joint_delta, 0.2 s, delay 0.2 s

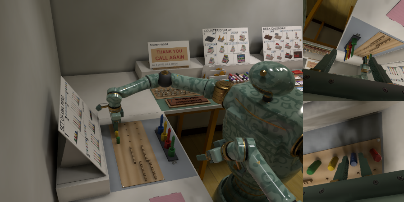R joints 104 60 -104 59 -111 94 -15, 570 -531 26, 0 0 -100, -24 -97 0, 25. L joints 91 38 -65 130 115 -76 21, 385 -7 197, -2 -71 -71, 100 -2 0, 80. Torso joints 219. Base. Camera 990 510 901, -45 -72 -53, -87 50 5

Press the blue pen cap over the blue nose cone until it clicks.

R500503501506498495505475 B500500500
